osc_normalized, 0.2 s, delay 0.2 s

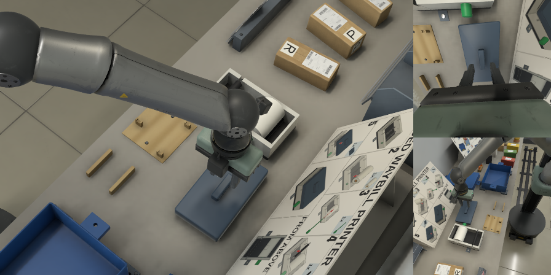R 408 -505 92, 0 0 -100, 6 -100 0, 36. Base. Camera -92 -783 1245, 41 27 -87, 62 -78 5

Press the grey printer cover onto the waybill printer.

[0.001, 0.000, -0.112, 0.000, 0.000, 0.000, 0.41, 0.000, 0.000, 0.000]
